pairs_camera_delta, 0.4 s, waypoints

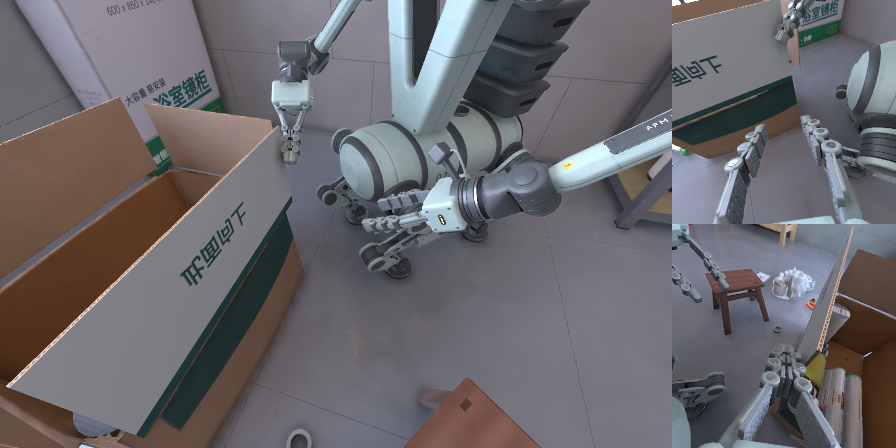R -97 -147 643, -1 99 -14, -100 -1 4, 0. L 83 -19 557, -68 10 73, 53 -62 58, 52. Camera 848, -2 -70 -72

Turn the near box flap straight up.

R: position x=+22 y=+0 z=+0 rotation rx=-0.5 ry=-1.9 rz=-2.3 | L: position x=+0 y=+0 z=+0
